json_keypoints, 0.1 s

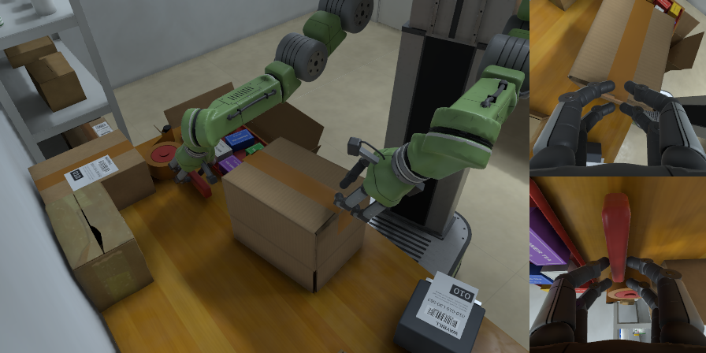R 566 -404 801, -14 -51 -85, 96 -28 0, 22, tips 18 -18 146, 18 20 146, -18 20 146, -18 -17 147. L 574 64 981, -3 -59 -81, -96 -22 19, 12, tips 18 16 145, 18 -12 144, -18 -11 144, -18 11 144. Base. Camera 1056 298 1536, -54 -49 -69, -62 78 -7
{"right": {"points": [583.3, -342.2, 902.5, 546.0, -397.8, 800.8, 586.1, -409.3, 801.0], "thumb": [18.5, -17.9, 145.7], "index": [18.4, 19.7, 146.0], "middle": [-18.4, 20.5, 146.1], "ring": [-18.4, -16.8, 146.8]}, "left": {"points": [578.1, 135.2, 1077.9, 559.2, 60.8, 984.3, 589.6, 67.6, 978.1], "thumb": [18.4, 16.1, 144.6], "index": [18.4, -11.7, 143.8], "middle": [-18.4, -10.9, 143.8], "ring": [-18.4, 10.9, 144.1]}, "base": [0.0, 0.0, 0.000]}

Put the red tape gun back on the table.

{"right": {"points": [581.0, -340.5, 931.2, 544.8, -380.6, 822.0, 583.9, -396.8, 823.2], "thumb": [18.4, -17.6, 145.3], "index": [18.4, 19.6, 145.8], "middle": [-18.4, 20.8, 146.0], "ring": [-18.4, -16.6, 146.5]}, "left": {"points": [577.6, 150.7, 1063.1, 555.9, 66.0, 978.1, 592.3, 84.0, 962.1], "thumb": [18.4, 19.7, 147.0], "index": [18.4, -19.5, 146.8], "middle": [-18.4, -19.3, 146.7], "ring": [-18.4, 19.3, 147.0]}}
